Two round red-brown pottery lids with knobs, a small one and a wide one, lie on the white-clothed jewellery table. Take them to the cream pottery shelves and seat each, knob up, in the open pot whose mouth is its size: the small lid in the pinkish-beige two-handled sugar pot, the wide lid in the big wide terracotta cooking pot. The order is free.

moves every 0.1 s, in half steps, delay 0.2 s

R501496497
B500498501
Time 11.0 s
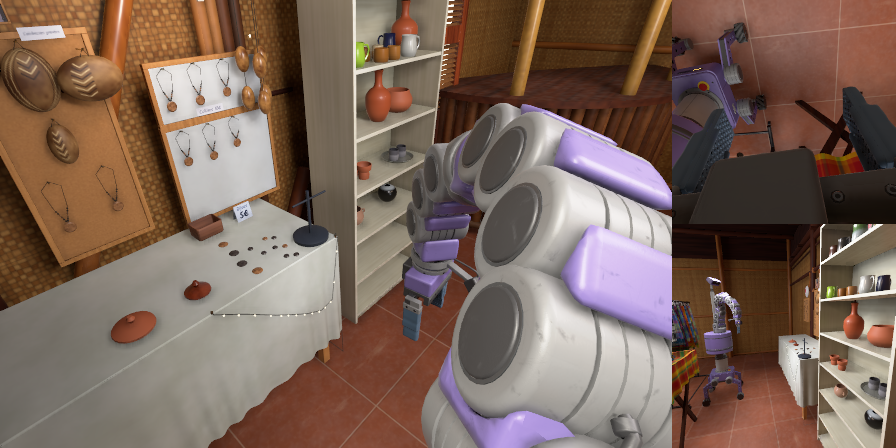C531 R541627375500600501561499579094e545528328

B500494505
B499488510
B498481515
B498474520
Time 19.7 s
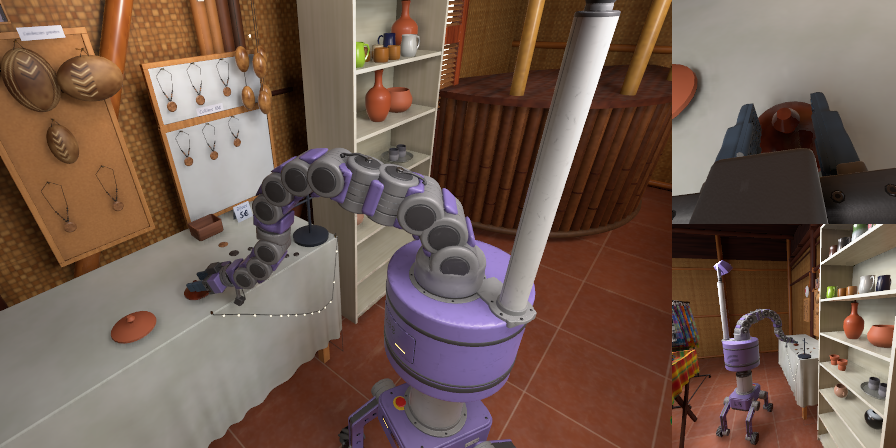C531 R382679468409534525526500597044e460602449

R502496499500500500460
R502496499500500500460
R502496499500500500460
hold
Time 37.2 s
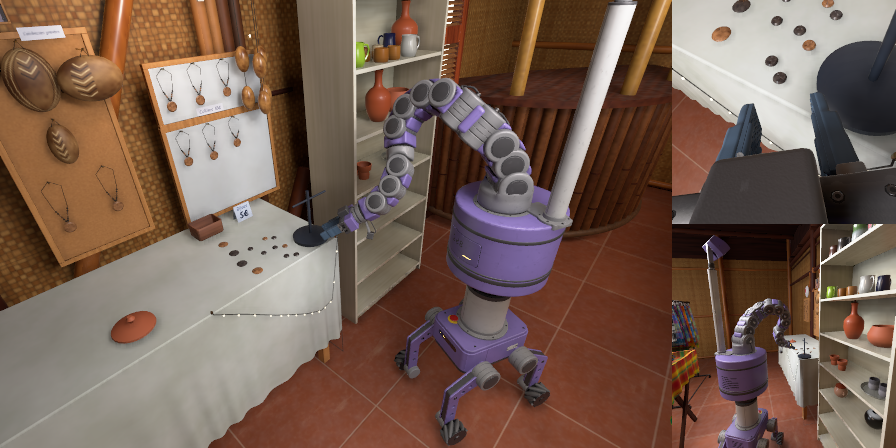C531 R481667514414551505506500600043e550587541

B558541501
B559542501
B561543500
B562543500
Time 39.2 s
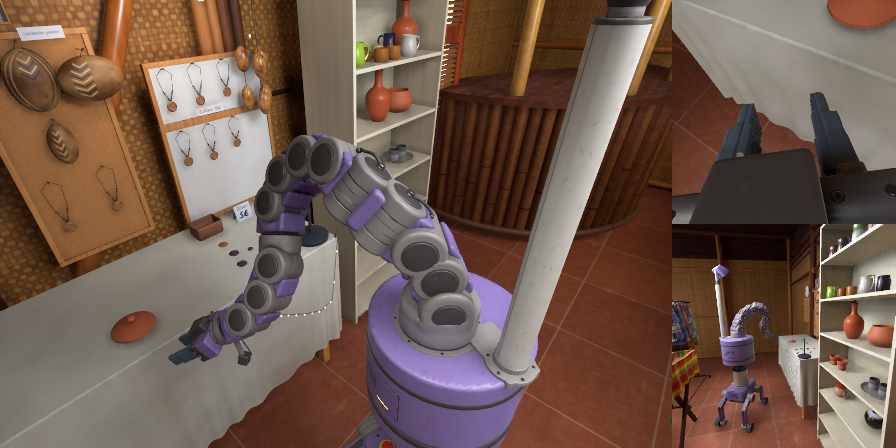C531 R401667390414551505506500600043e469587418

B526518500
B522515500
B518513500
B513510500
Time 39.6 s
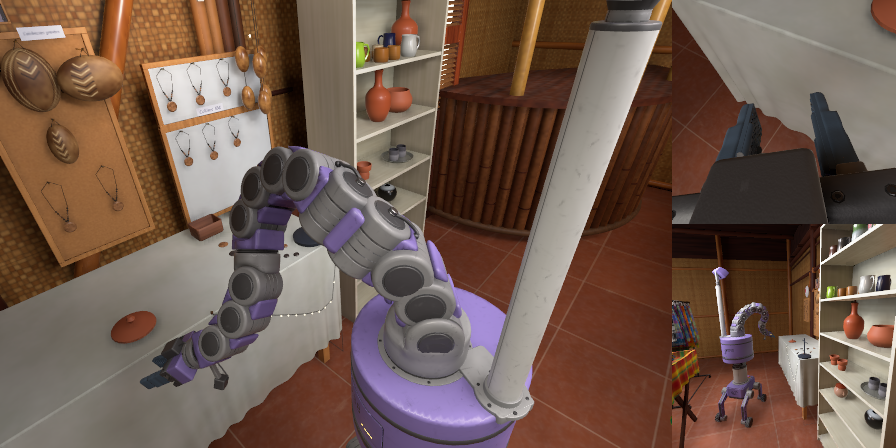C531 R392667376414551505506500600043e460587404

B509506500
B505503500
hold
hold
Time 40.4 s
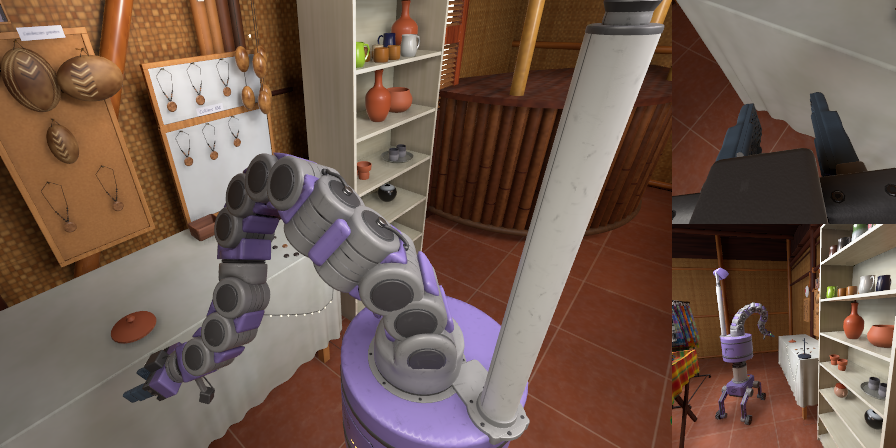C531 R387667369414551505506500600043e456587397

R485502540501506502500
R477504562501510502500
R472506577501512502500
R465508588501514502500
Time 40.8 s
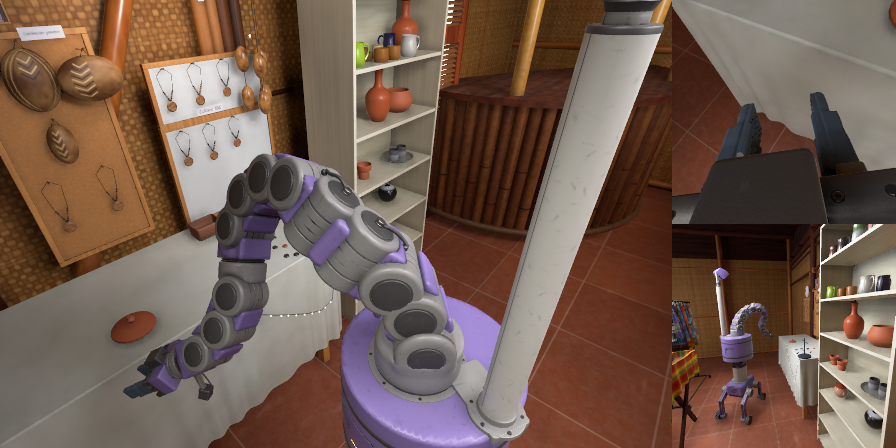C531 R386668374414551506508500600043e456588399

R465508593501516502500
R465508593501516502500
R464506597501516504500
R463508595501516502500e474508504
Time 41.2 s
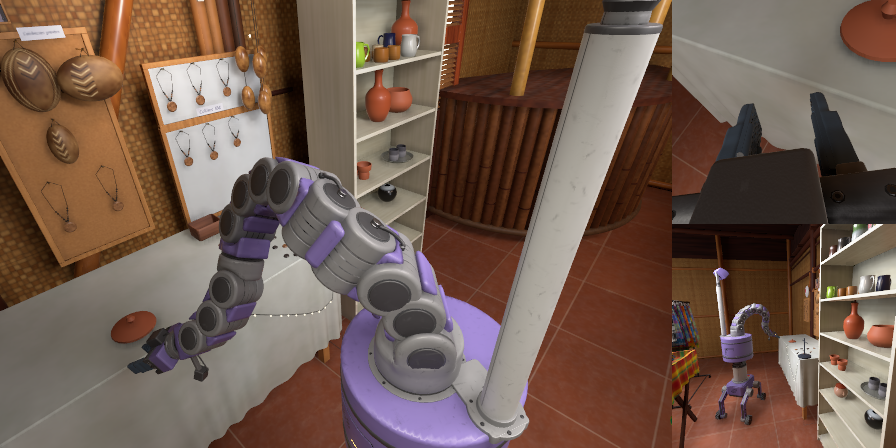C531 R378671392415550515517500598043e455590405

R463508593501516502500e470508499
R467506583501514502500
R474504572501512504500
R479500557503510503500
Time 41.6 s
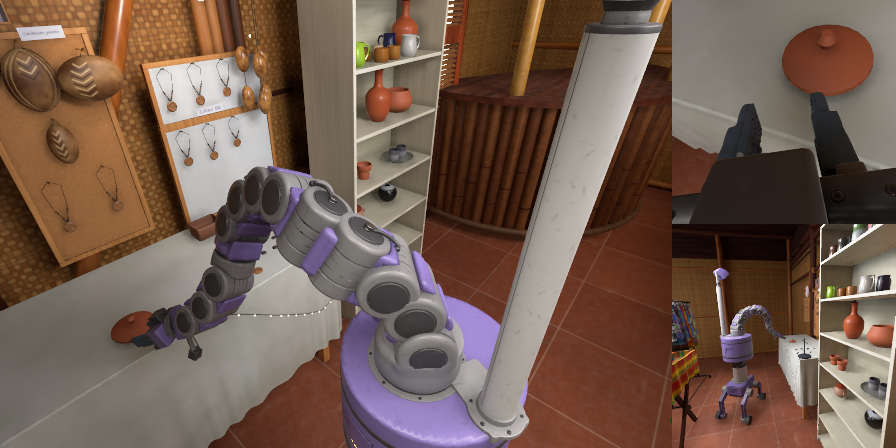C531 R370673413416548525528500596043e451592407

R488502535502508499500
R495498515500504500500
hold
R502496499
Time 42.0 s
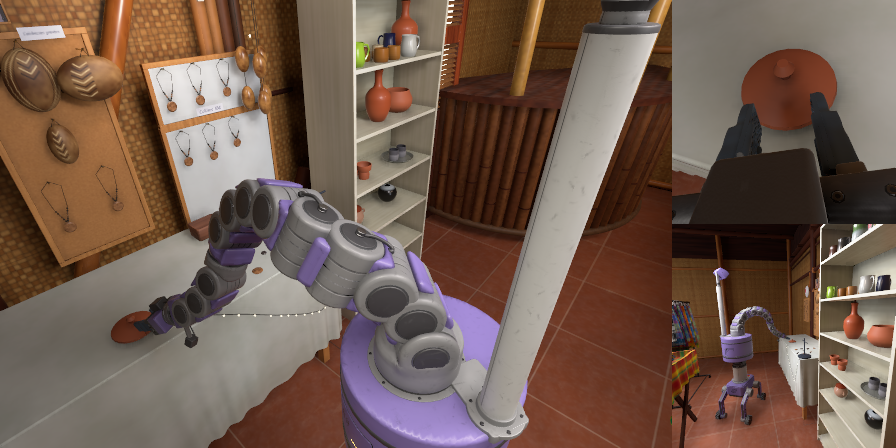C531 R365675426417547531535500594043e448594407

hold
R498498501
R479502506503500507500
R456508515505500513500
R441512518508500516500
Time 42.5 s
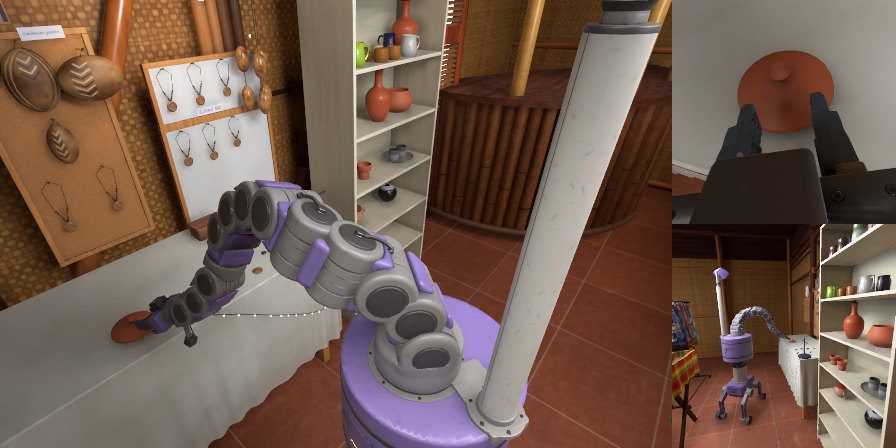C531 R364675426417547531535500594043e447594407

R439512519508500516500
R447506514504500511500
R463502510502502506500
R483496506
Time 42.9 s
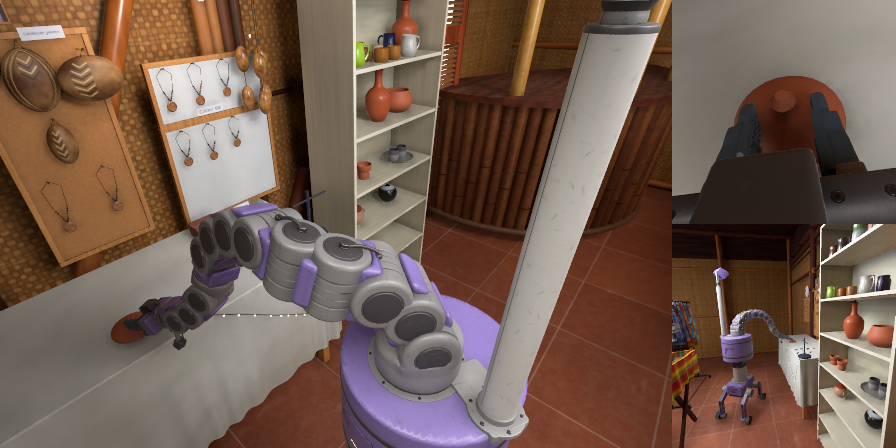C531 R353678430413537533535499594043e438604400

R498498501
hold
R502496499500500500460
R502496499500500500460
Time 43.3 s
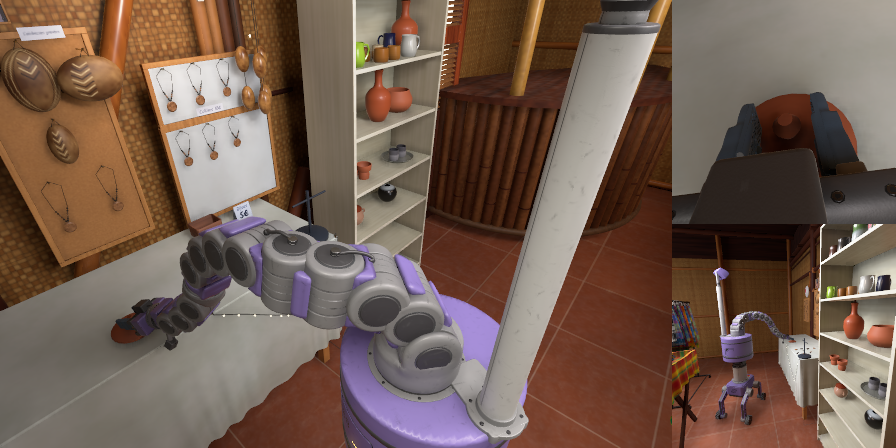C531 R348679432412534534536499593043e434608397

R502496499500500500460
R502496499500500500465
hold
hold
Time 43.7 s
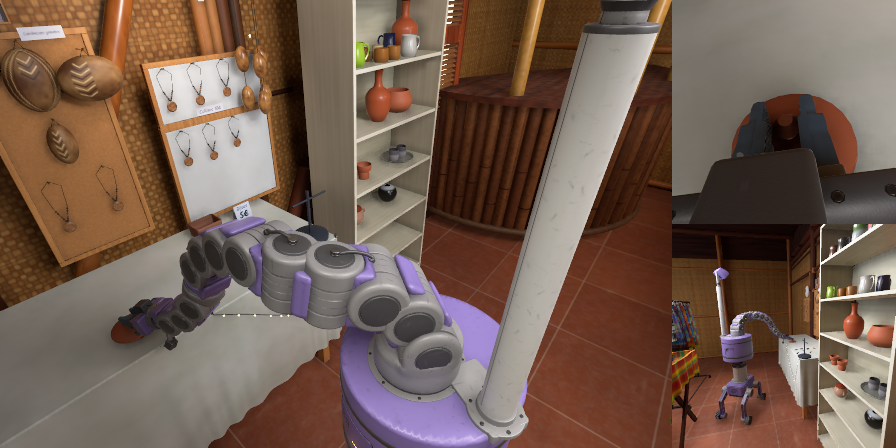C531 R348679432412534534536499593023e434608397

R502494499
R501478497
R503458497
R506442489501498502500
R511432479501496502500
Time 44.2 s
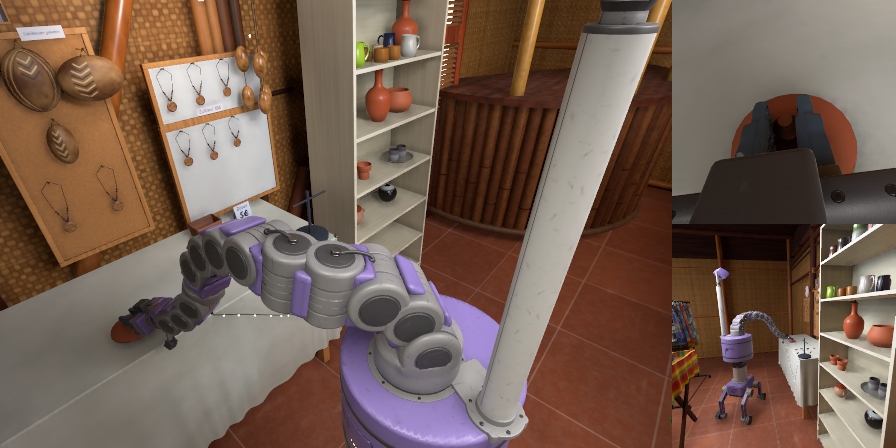C531 R347677432412534534536499593022e434606398

R516424458500492500500
R524422439500490500500
R529424425501488502500
R530424420499488503500
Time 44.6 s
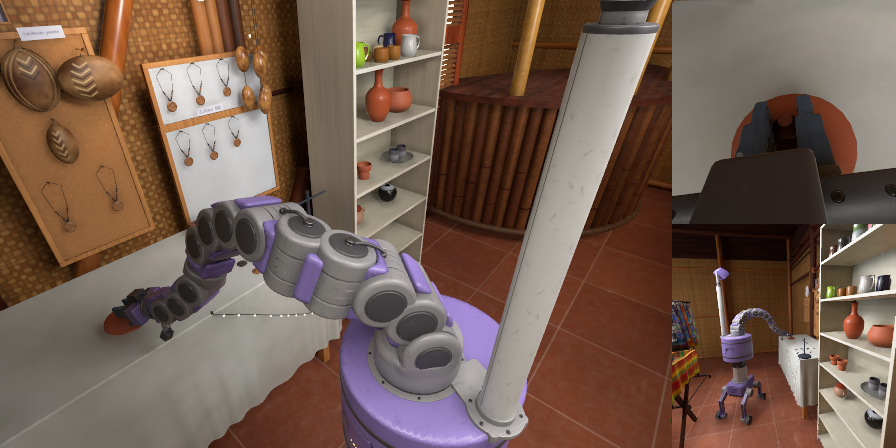C531 R350664427412535532533499594022e440594400

R531426420498488501500
R533428417500486500500
R533426417501486502500
R531424420501486502500
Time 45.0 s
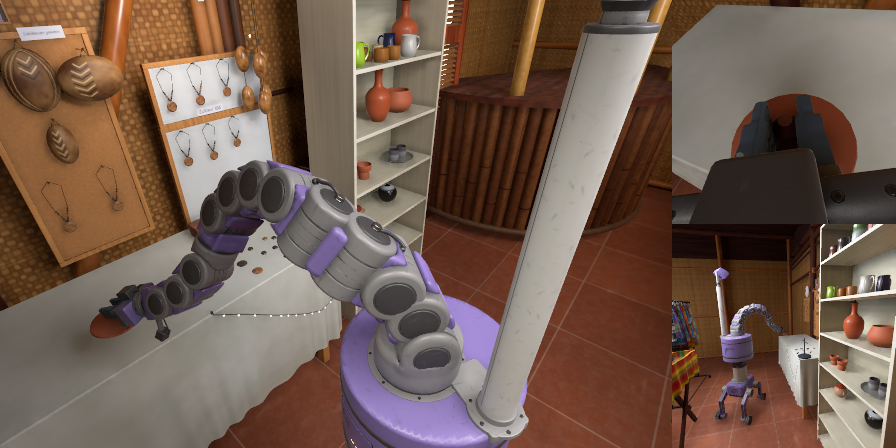C531 R356649410409535524526500597022e449581402

R533426417500486500500
R533428419500488500500
R533428419501488502500
R533426417501486502500
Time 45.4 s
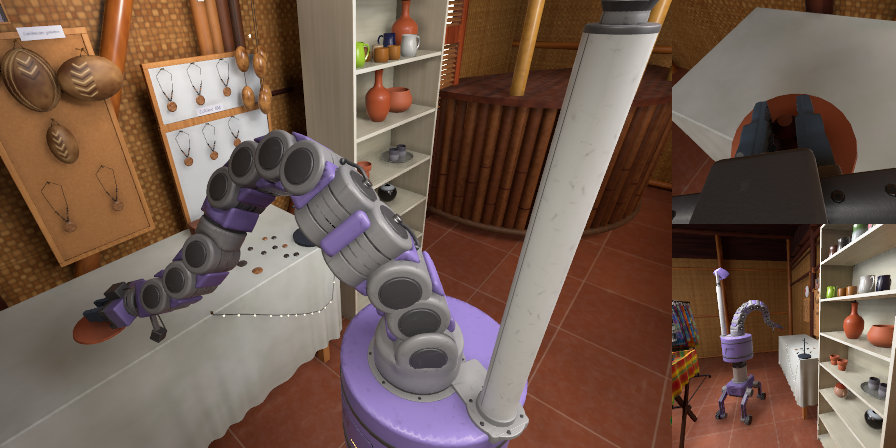C531 R363634392407535515516500599022e456568400

R531426420500488500500
R532428421500488500500
R531434424500488500500
R528438432501490502500
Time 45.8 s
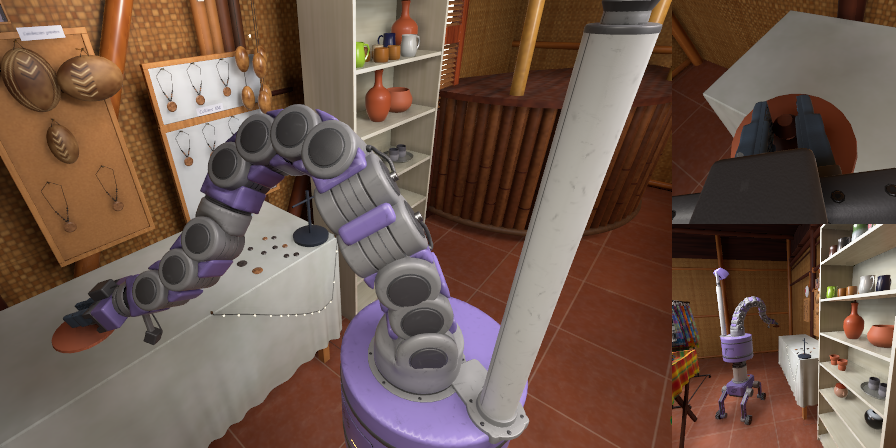C531 R369619375406534507508500600022e462554392

R519452450501492502500
R514468465
R507482485
R504490494
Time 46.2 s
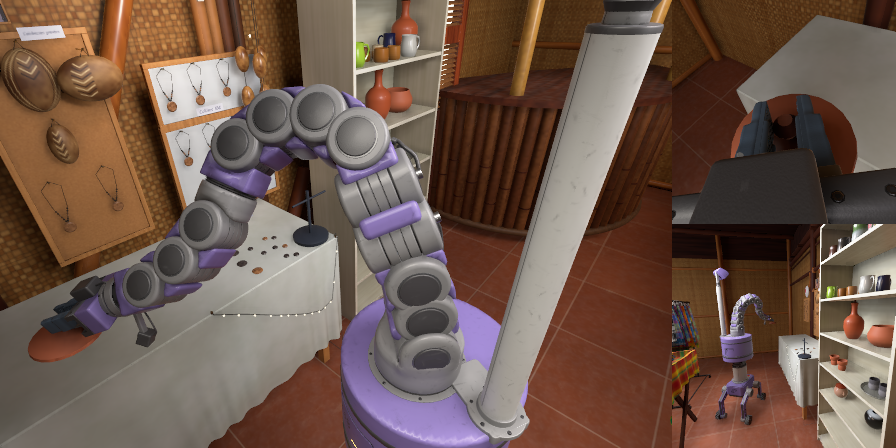C531 R375608361406534500500499600022e467543384

R502496499498498501500
hold
R503496501
hold
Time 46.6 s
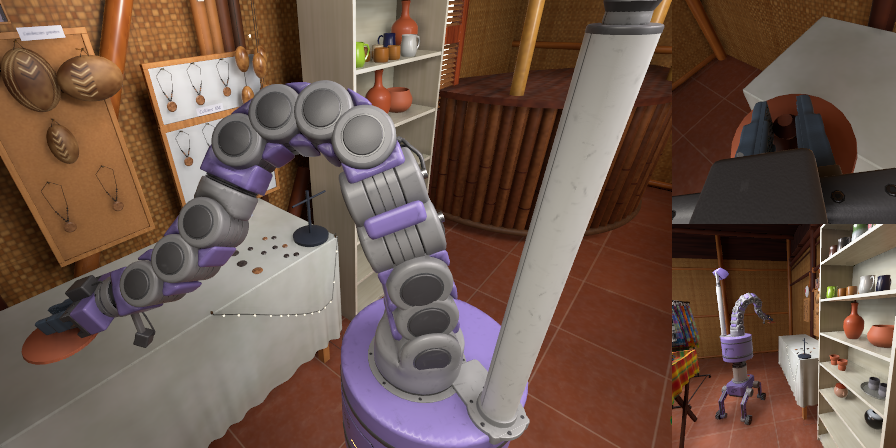C531 R376606358406534499499500600022e468542383

B498499500
B495497500
B491494500
B487491500
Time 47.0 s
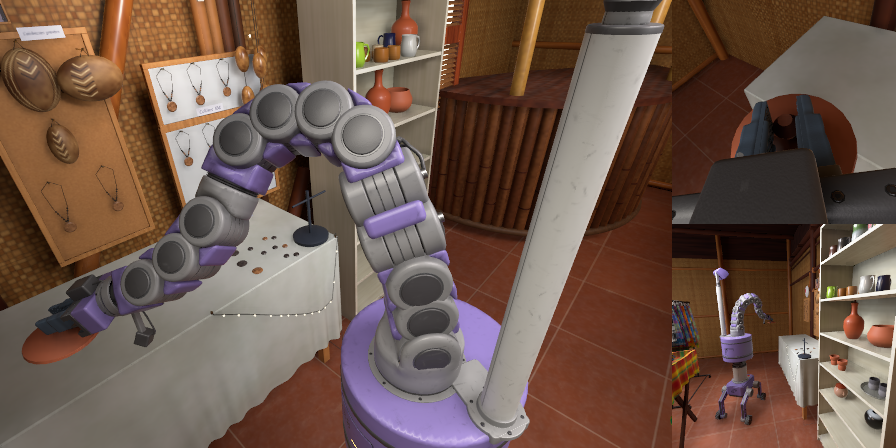C531 R376606359406534499499500600022e468542383

B483489500
B480487500
B477485500
B473483500
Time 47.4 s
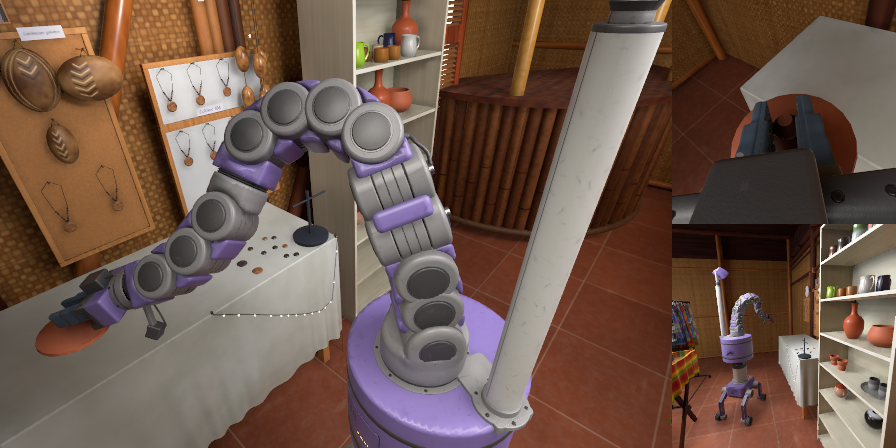C531 R380606363406534499499500600022e472542389

B470481500
B466478500
B463476501
B460474501
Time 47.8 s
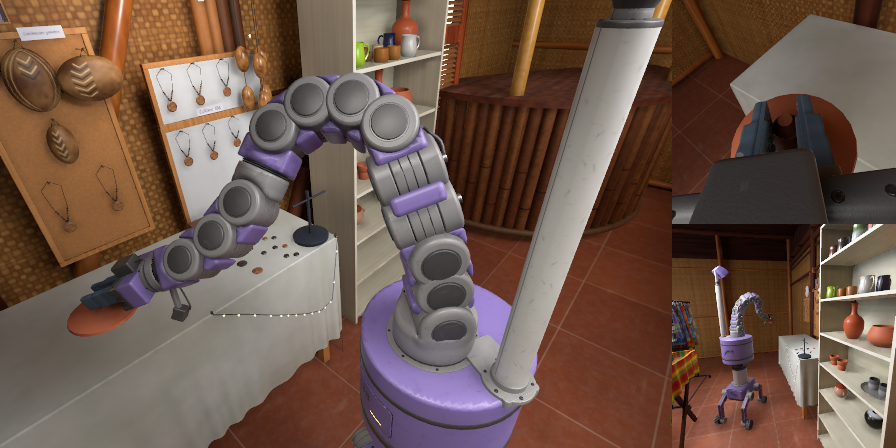C531 R387606374406534499499500600022e480542399

B457473500
B454471500
B452469500
B450467500
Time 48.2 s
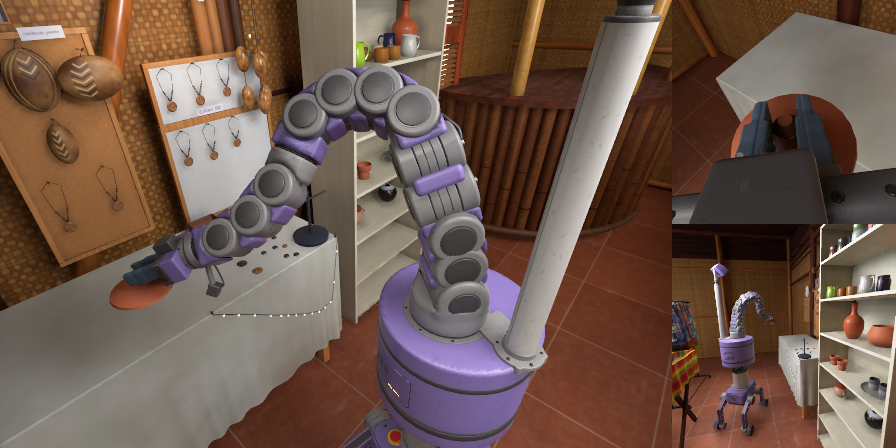C531 R399606391406534499499500600022e491542416

B448466500
B445465500
B443464500
B441462501
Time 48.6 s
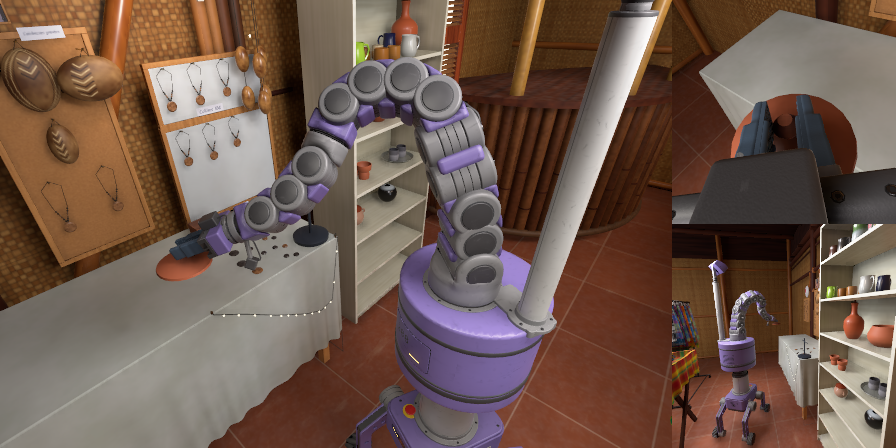C531 R414606411406534499499500600022e506542437

B440461501
B439460500
B438460500
B437460500
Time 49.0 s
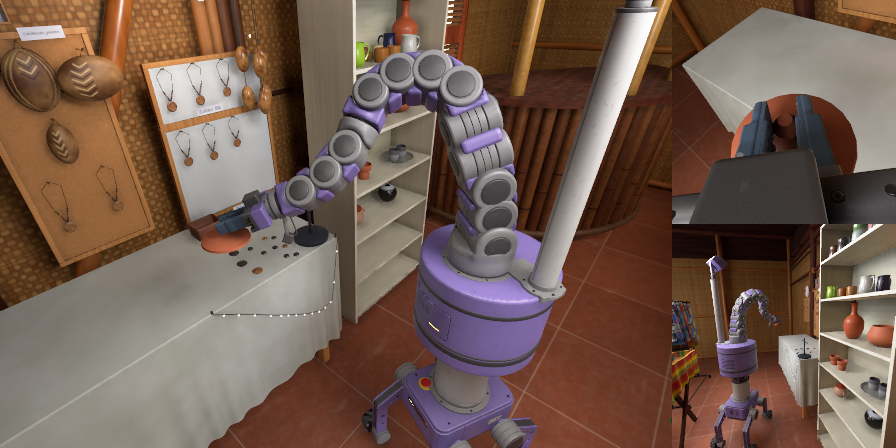C531 R431606435406534499498500600022e523542461

B436459500
B436459500
B435458501
B436459501
